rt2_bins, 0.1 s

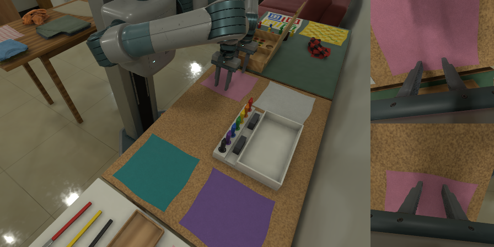R 377 154 34, 0 -1 -100, -100 5 0, 47. L 390 344 33, 0 0 -100, -100 6 0, 46. Base. Camera 685 -657 711, -36 55 -76, 83 55 0

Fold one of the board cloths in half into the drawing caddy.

0 128 128 126 128 128 128 162 128 128 126 128 128 128 163 128 128 128
